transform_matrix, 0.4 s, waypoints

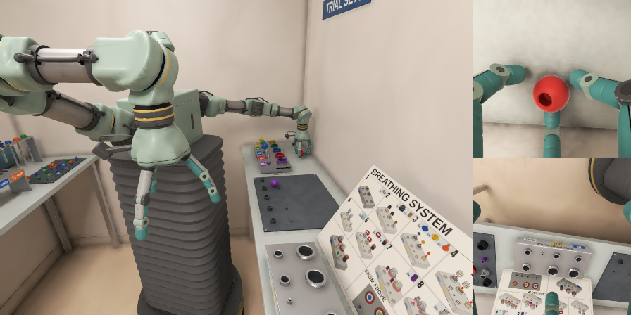R 329 -462 337, 0 0 -100, 0 100 0, 142, tips 0 -82 147, 71 41 147, -71 41 147. L 489 628 14, 0 0 -100, -81 58 0, 47, tips 0 29 147, 33 -19 147, -24 -14 146. Base. Camera 578 -784 583, -31 87 -39, 95 31 -5
right matrix: -1.000 0.000 -0.002 0.329 0.000 1.000 0.002 -0.462 0.002 0.002 -1.000 0.337; gripper: 0.142; thumb: 0.000 -0.082 0.147; index: 0.071 0.041 0.147; middle: -0.071 0.041 0.147
left matrix: -0.583 -0.812 -0.002 0.489 -0.812 0.583 -0.002 0.628 0.002 0.001 -1.000 0.014; gripper: 0.047; thumb: 0.000 0.029 0.147; index: 0.033 -0.019 0.147; middle: -0.024 -0.014 0.146
base: 0.000 0.000 0.000

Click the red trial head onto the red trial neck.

left matrix: -0.584 -0.812 -0.002 0.489 -0.812 0.584 -0.002 0.633 0.003 0.000 -1.000 0.014; gripper: 0.046; thumb: 0.000 0.027 0.147; index: 0.032 -0.019 0.147; middle: -0.023 -0.013 0.147
